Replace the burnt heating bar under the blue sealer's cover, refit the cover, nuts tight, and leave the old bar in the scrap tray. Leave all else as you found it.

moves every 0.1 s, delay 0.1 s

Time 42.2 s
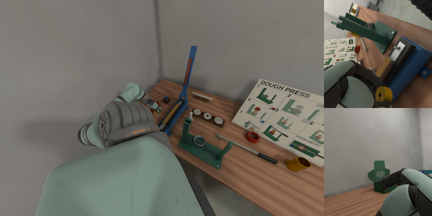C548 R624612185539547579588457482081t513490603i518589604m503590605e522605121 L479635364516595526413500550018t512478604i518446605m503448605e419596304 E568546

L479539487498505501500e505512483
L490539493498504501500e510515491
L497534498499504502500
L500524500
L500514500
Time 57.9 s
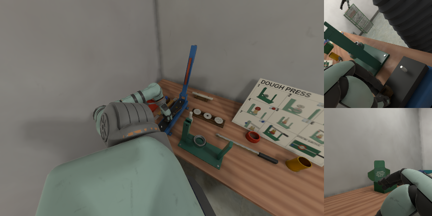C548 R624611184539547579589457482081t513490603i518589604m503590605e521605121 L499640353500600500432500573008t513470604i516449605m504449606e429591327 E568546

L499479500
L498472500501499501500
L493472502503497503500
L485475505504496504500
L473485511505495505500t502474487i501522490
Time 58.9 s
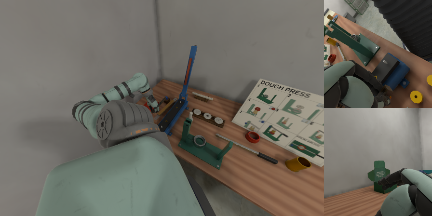C548 R624612185539547579588457482081t513490603i518589604m503590605e522606121 L476628363487598514424481562008t514470604i516450605m504450606e417579323 E568546

L461514516506495505500
L461515516505495505500
L465514515505496505500
L472511512505497505500
L484506506503498503500t501473487
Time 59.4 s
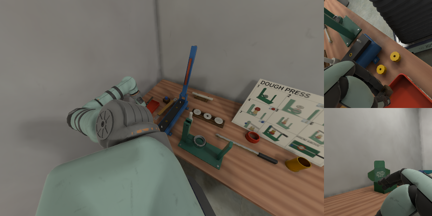C548 R624612185539547579588457482081t513490603i518589604m503590605e522605121 L455636373476595522421468552008t513470604i516450605m504450606e415581316 E568546

hold
hold
hold
hold
L499511504498500502500
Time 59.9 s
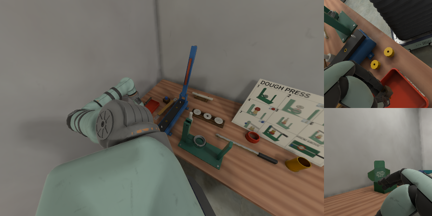C548 R624612185539547579588457482081t513490603i518589604m503590605e522605121 L452637374475594523421466551008t512471604i516450605m504450606e414582315 E568546

L497524507497500503500
L498523506498500502500e511515506
L500516503499500501500e509514502
L501513500i501520490m500512493
L500512499
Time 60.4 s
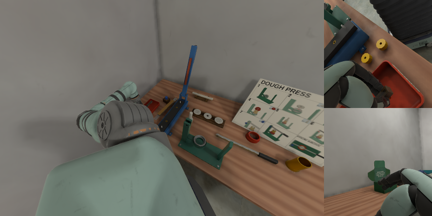C548 R624612184539547579588457482081t513490603i518589604m503590605e522606121 L451648376472594519422466552008t512471604i516451605m504450606e419587317 E568546

L500512499
L501511500
L501506500
hold
hold
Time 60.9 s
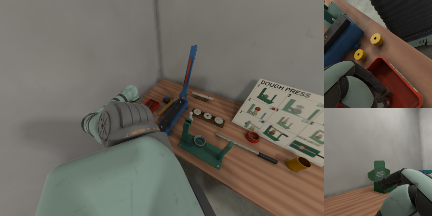C548 R624612185539547579588457482081t513490603i518589604m503590605e522605121 L451654376472594519422466552008t512471604i516451605m502451605e421591317 E568546

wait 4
L500498499t503472486m502511495
hold
hold
hold
Lt501485494i500510496m500506497
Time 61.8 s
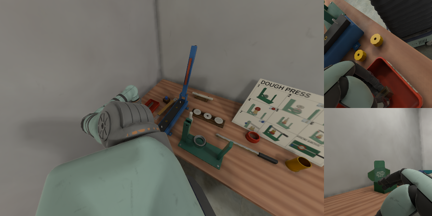C548 R624612185539547579588457482081t513490603i518589604m503590605e522606121 L451653376472594519422466552008t512471604i516451605m504450605e421591317 E568546

Lt499500500i499500500m499500500
Lt500501500i500499500m500499500
Lt500501500i500498500m500498500
Lt500501500i500498500m500498500
L501498500t500502500i500498500m500497500
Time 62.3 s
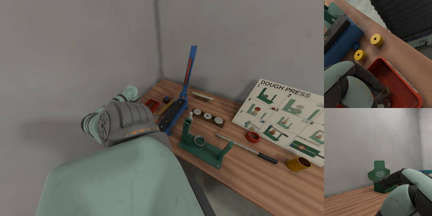C548 R624612185539547579588457482081t513490603i518589604m503590605e522606121 L451653376472594519422466552012t511474604i516449605m503449606e421591317 E568546

L501493500t501507500i501493500m500494500
L500486500t501503500i501497500m500498500
L500477500500497499500t501507500i501493500m500493500
L504471500500494498500i501495500
L517473503500490498500i501495500
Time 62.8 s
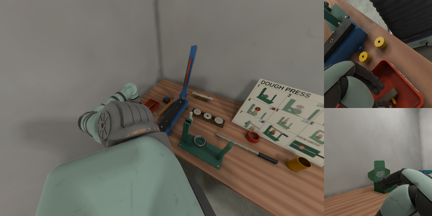C548 R624612185539547579588457482081t513490603i518589604m503590605e522606121 L451648376472594519421466551022t512478604i517443605m503444606e419588317 E568546

L532478506501487497500
L543482508501486497500e508501513
L548484508501487497500
L550484507501486496500
L550484506501485495500
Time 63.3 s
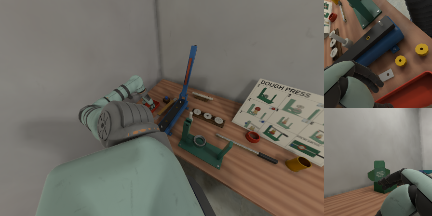C548 R624612185539547579588457482081t513490603i518589604m503590605e522606121 L469636379472595514410469531031t512482604i518438605m503439606e421584323 E568546

L549485504501485495500e516504517
L548486502501486496500e517504517
L546490501502485496500e518506515
L544495501502485496500e519508513
L547497501501485495500e523510514
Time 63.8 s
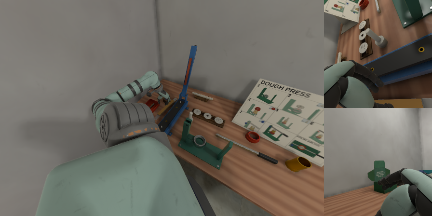C548 R624612185539547579588457482081t513490603i518589604m503590605e522606121 L496630380476597509403476503031t512482604i518438605m503439606e430586333 E568546

L550499502501484495500e528511516
L552500503502484496500e532512516
L551499505502484496500e534512515
L546499507502484495500e533512512
L541500509502485495500e533512509
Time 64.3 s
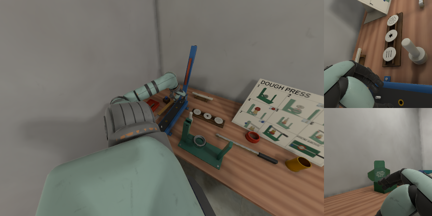C548 R624612185539547579589457482081t513490603i518589604m503590605e521606121 L524630382481598504405483473031t512482604i518438605m503439606e446591342 E568546

L541501513501486496500e538511509
L544502519501487497500e545509509
L545503523502486496500e548508507
L544503526502485496500e549506504
L541503530502484496500
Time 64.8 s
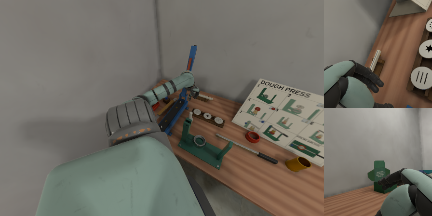C548 R624612185539547579588457482081t513490603i518589604m503590605e521606121 L548631390487599502415490448031t512482604i518438605m503439606e469596347 E568546

L537502534502484496500
L534502538502484496500
L531502540502485496500
L527502536503486496500
L522502529503488497500
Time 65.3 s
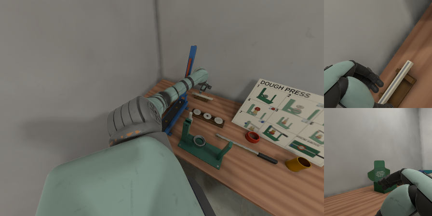C548 R624612185539547579589457482081t513490603i518589604m503590605e521606121 L570633410494600500434497425031t512482604i518438605m503439606e497592349 E568546

L512501516
L503500505501498500500
hold
hold
hold
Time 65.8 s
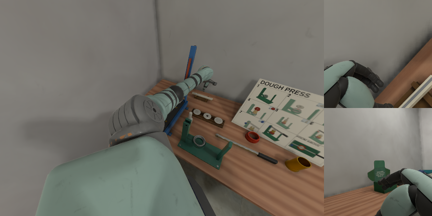C548 R624612184539547579589457482081t513490603i518589604m503590605e521605121 L576634418497600502443500418031t512482604i518438605m503439606e509585349 E568546

L499499499
L499506499t501499500i500501500m500501499
L499519498t501494499i500504499m500503499
L499526498t500498500i500502500m500502500
L499525499t500497500i500502500m500501500
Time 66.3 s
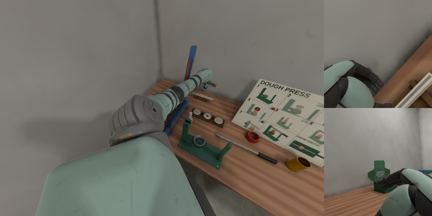C548 R624612184539547579589457482081t513490603i518589604m503590605e521605121 L576640418497600502443500418027t513480604i518440605m503440605e511586347 E568546

L499520499t500492498i500505499m500503499
L499516499t500499500i500501500m500501500
L499513499t500502500
L499512499m500499501
L499509499t500498501i500503500m500504500
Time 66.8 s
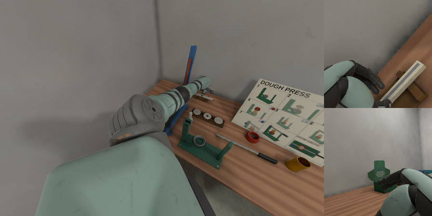C548 R624612184539547579589457482081t513490603i518589604m503590605e521605121 L576650418497600502443500418022t513477604i518443605m503442605e517584345 E568546

Lt500497501i500504500m500505500e509495498
L499499499m500505500
Lt500496500i500504500m500505500e502498500
Lt500495500i500504500m500505500
Lt500495500i500504500m500505500
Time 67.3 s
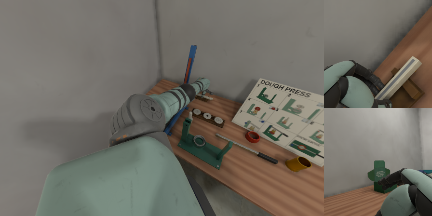C548 R624612184539547579589457482081t513490603i518589604m503590605e521605121 L576653417497600502443500418015t513475605i518447605m503448605e522580344 E568546

Lt500497500i500504500m500503500
Lt500500499i500504500m500500499
Lt500493498i500502499m500503499
Lt501486496i500505498m501504498
Lt502481494i499508497m501506498
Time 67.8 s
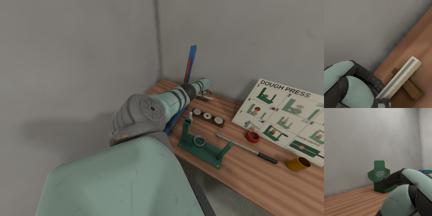C548 R624612184539547579589457482081t513490603i518589604m503590605e521605121 L576653418497600502443500418011t513473605i518450605m503450605e522580344 E568546

Li499509496
L499496499i499510496m500507497e494505501
L499486499500503499500t501484494
L498476496500507499500
L494474484500511500500
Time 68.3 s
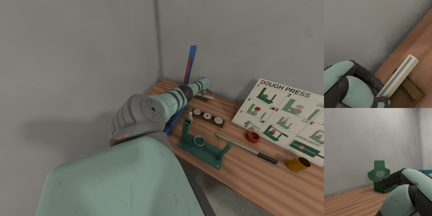C548 R624612184539547579589457482081t513490603i518589604m503590605e521605121 L576649417497600502441500419009t513471604i517450605m503450605e512587346 E568546

L491477471500515500500
L488479462500517500500
L486480459499517500500
L485482459499518500500
L483482462499518500500
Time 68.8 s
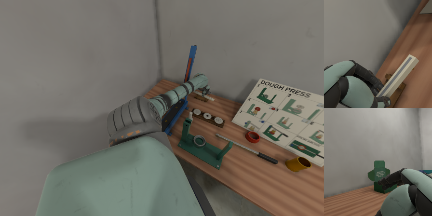C548 R624612184539547579589457482081t513490603i518589604m503590605e521605121 L571639402498600503422500437009t513471604i517450605m503450605e492597346 E568546

L480482464499518500500
L478481465499518500500
L476481467499518500500
L475481470499518500500
L473482473499517500500
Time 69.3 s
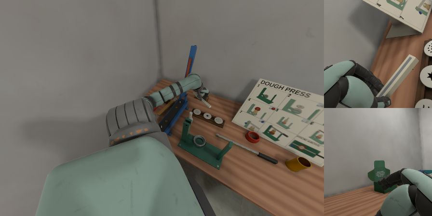C548 R624612185539547579589457482081t513490603i518589604m503590605e521605121 L560629383499600504406500467009t513471604i517450605m503450605e471597347 E568546

L471483476499516500500
L469488480499516500500e469492495
L466494483499517500500e470495491
L463498485499517500500e469494490
L461499488499517500500e469493489
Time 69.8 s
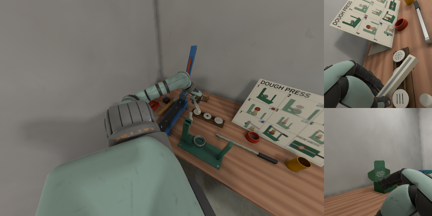C548 R624612185539547579589457482081t513490603i518589604m503590605e521605121 L544623370500600504400500498009t513471604i517450605m503450605e453593345 E568546

L462499492499518500500e473493490
L464500495500518500500e477493490
L460504498500517500500e478495487
L456508500500516501500e478496485
L458512501500516501500
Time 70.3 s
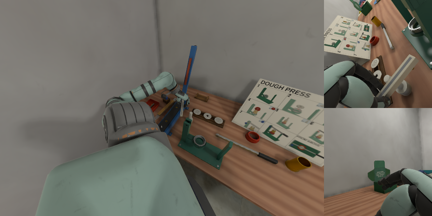C548 R624612185539547579588457482081t513490603i518589604m503590605e522605121 L520625366502600504406500534009t513471604i517450605m503450605e436589336 E568546

L465516501499516500500
L480518501499514500500
L493519501500511500500t500484494
L499511501
L500502500500502501500
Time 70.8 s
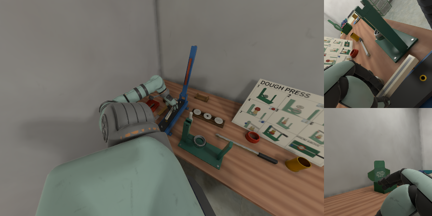C548 R624612185539547579588457482081t513490603i518589604m503590605e522605121 L508635366503600503417501556009t513471604i517450605m503450605e435591334 E568546

hold
hold
L500506499502502498500
L500512499503504496500
L500510499502503497500
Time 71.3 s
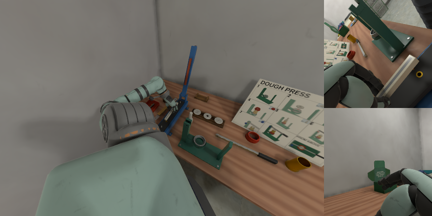C548 R624612185539547579588457482081t513490603i518589604m503590605e522606121 L508636366503600504419500558009t513471604i517450605m503450605e435592334 E568546

L500506499
L500504499500501499500
L500503500
L500502500500500500500
hold
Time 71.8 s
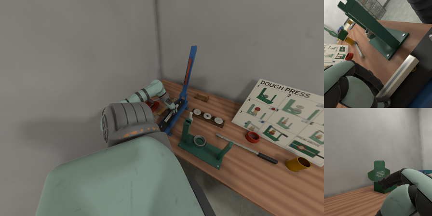C548 R624612185539547579588457482081t513490603i518589604m503590605e522606121 L508641366507600505421503561009t513471604i517450605m503450605e436595331 E568546

hold
L500500500t500488496i500507498m500505498
L499499499t500496499i500502499m500502499
Lt500501500i500499500m500499500
L500499500t500501500i500499500m500499500
Lt500502500i500498500m500498500
Lt500502500i500498500m500498500
L500494500499499502500t500506500i500494500m500493500
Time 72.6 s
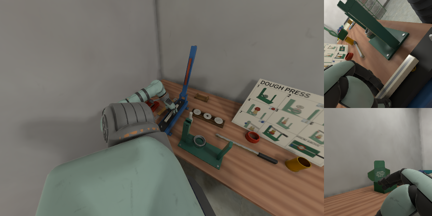C548 R624612185539547579588457482081t513490603i518589604m503590605e522606121 L508641366507600505420502561013t512474605i517448605m503448605e436595332 E568546

L501488500497497503500t500496500i501501501m500504500
L501488502497496504500t500494500i501503501
L502490504497497504500t500494500m501506500
Lt500494500i500507500m501506500
L500497500t500495500i500507500m500506500
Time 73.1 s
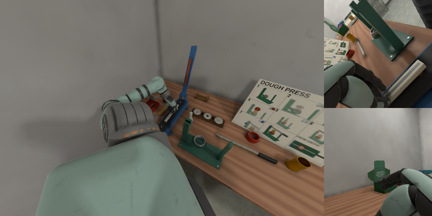C548 R624612185539547579588457482081t513490603i518589604m503590605e522606121 L508636367500600500418500557007t512470605i518449606m504452606e436590336 E568546

Lt500495500i500507500m500506500
L500499500500499500500t500495500i500507499m500505499
L500501500t501494498i499506498
L500502499t501488495i499510496m500505497
L500503499m500504498e503506498
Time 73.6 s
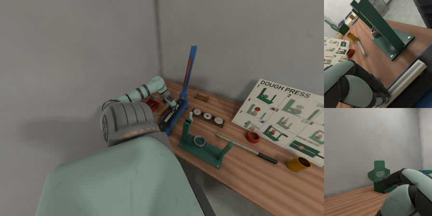C548 R624612185539547579588457482081t513490603i518589604m503590605e522606121 L508637367500600500417500556000t512464604i517457605m504458605e436591335 E568546

L500504500t501496499i500504499m500501500
L499505500t501494499i499505499m500501500
L499507500t502492498i499506498m500502499
L500506501i499506498
L500508501t502493497i500505498
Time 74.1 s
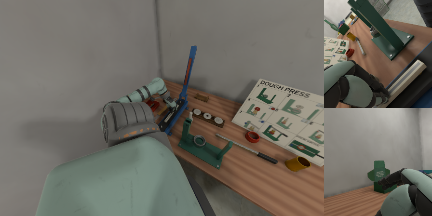C548 R624612185539547579588457482081t513490603i518589604m503590605e522606122 L508638368501600500417500556000t512465605i518458605m503459605e437592335 E568546

hold
Lt502492497
Lt502490497i499504498m500502500
Lt502489497i499505498
Lt502488496
L500507501t502487496i499506498m501502500
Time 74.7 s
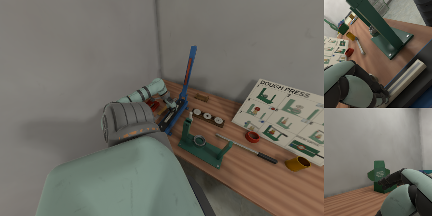C548 R624612185539547580588457482081t513490603i518589604m503590605e522606122 L508639368500600500417500556000t512466605i518461605m503461604e437593335 E568546

L500509501t502486495m501502499
L499510502t502484494i499507497
L499511502t503483494m500502499
Lt503482493i499508496m500503499
Lt503481492i499509496m500503498
hold
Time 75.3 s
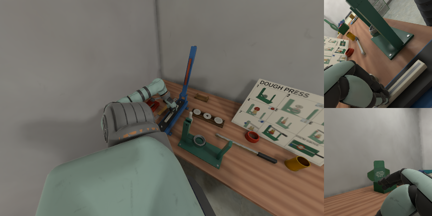C548 R624612185539547580588457482081t513490603i518589604m503590605e522606122 L509640368501600501417500556000t512466605i518461604m504462604e438593336 E568546

hold
L500499501i497505498
L499496501t502482493m500502499
L500486500501501499500t502492497i497499500m500496501
L499476501502501499500t501510500i499485502m499486501
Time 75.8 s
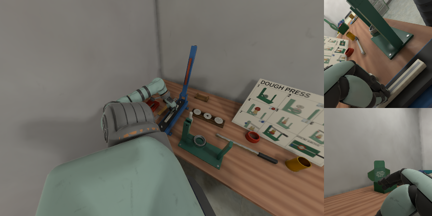C548 R624612185539547579588457482081t513490603i518589604m503590605e522605121 L508639367500600500417500556000t512463604i520462604m503461604e437592335 E568546

L495478511504502497500t501522501i500477502m499478501
L491487523507503495500t502523501m500483501
L488494531508504494500i499483499m501486500
L488499534508504494500m501493500
L487502536508503494500
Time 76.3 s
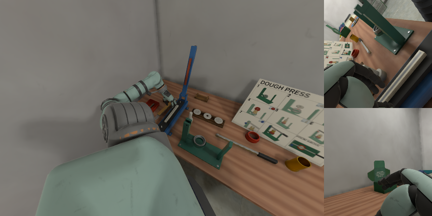C548 R624612185539547579588457482081t513490603i518589604m503590605e522606121 L505631377508599509420501560031t513483605i519440606m503440605e436589337 E568546

L486506536508503494500t500501500
L489513528508503495500e515513501
L493518518508502496500
L497513509505501498500
hold
